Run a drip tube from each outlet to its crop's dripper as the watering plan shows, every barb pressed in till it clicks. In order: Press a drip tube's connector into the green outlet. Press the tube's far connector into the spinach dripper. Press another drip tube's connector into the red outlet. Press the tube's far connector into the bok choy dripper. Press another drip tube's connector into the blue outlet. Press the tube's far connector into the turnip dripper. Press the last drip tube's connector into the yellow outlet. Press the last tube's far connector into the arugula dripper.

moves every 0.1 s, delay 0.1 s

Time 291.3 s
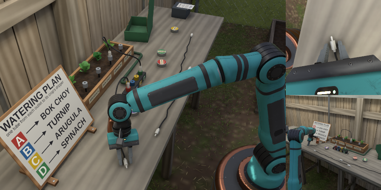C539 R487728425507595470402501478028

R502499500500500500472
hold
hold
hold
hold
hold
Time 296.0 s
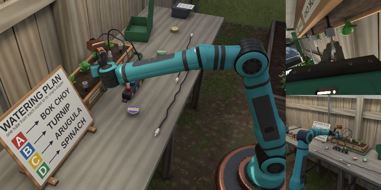C539 R448695547464531588408500462013

R501511501
R501512501
R501512501
R501513501
hold
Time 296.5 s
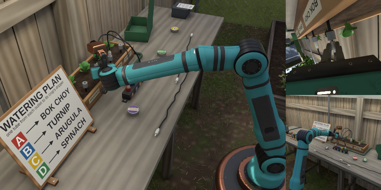C539 R449697547463530588408500462013

hold
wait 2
R501504501
R501501501498500499515
R501500501
hold
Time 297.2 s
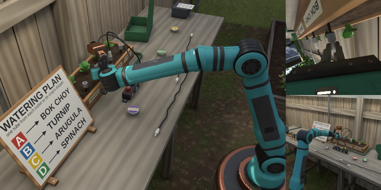C539 R448699548464530588408500462028

hold
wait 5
R501498501
hold
hold
R505498492
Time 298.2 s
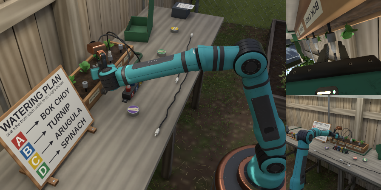C539 R448698548464531588408500462028

R509497483499501500500
R515493467496504498500
R519488454492508495500
R524483444489510494500
R530480440487511493500
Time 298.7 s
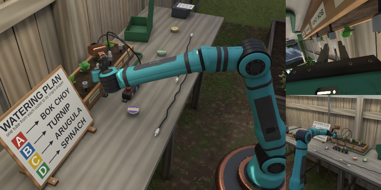C539 R453695535470538588406501467028

R537479440485511494500
R544479442484511494500
R553481449482511494500
R561484458480511494500
R568491471478511495500
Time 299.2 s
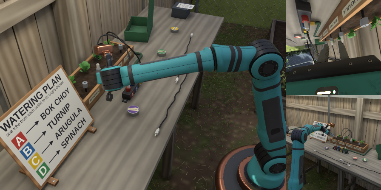C539 R473688512487560579402503482028

R573496483476511495500
R575503497476511496500
R575508507475511497500
R572513517476510498500
R569517523476510498500
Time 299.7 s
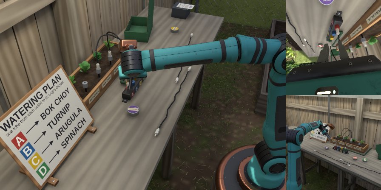C539 R501690512500582557400503495028

R566520529476509499500
R563522532476509499500
R561523535477508500500
R558524537477508501500
R554524537476508502500
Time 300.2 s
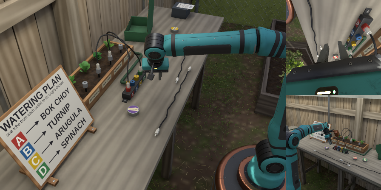C539 R522699523505595531400503504028

R551525537476508502500
R546525535476508503500
R542524533476508504500
R536522530476507504500
R531521527476507505500
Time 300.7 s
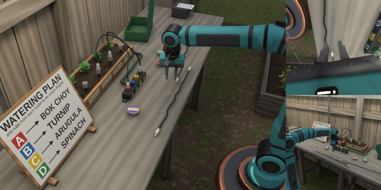C539 R542710538501600494401502515028

R526519522476507505500
R522517518476506505500
R517514513477506505500
R512512510479505506500
R508508506485504504500
